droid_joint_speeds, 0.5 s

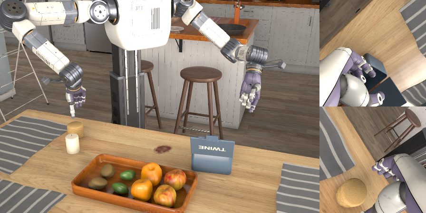R joints 9 95 -51 123 -80 76 45, 187 -401 903, 1 0 -100, -93 36 -1, 92, tips 15 -7 124, 21 100 126, 4 100 126, -12 101 121, -27 97 106. L joints 43 31 -37 84 63 -69 155, 679 136 991, 59 -77 -25, 15 -20 97, 19, tips 15 -23 124, 15 -70 125, 7 -44 74, -10 -40 66, -21 -40 59. Torso joints 782. Base. Camera 1565 -804 1535, -78 47 -40, 52 86 0

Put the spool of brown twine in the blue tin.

[-0.01, 0.01, -0.02, 0.00, 0.00, -0.02, -0.02, 0.05, 0.000, 0.000, 0.000, 0.000, -0.002, 0.000, 0.000, 0.000, 0.000, 0.000, -0.004, 0.000, -0.001, -0.003, 0.002, 0.00, 0.00, 0.00, 0.01, 0.00, 0.00, 0.00, 0.80, 0.000, 0.000, 0.000, 0.000, 0.000, 0.000, 0.000, 0.000, 0.000, 0.000, 0.000, 0.000, 0.000, 0.000, 0.000, 0.000, 0.000, 0.000, 0.000]
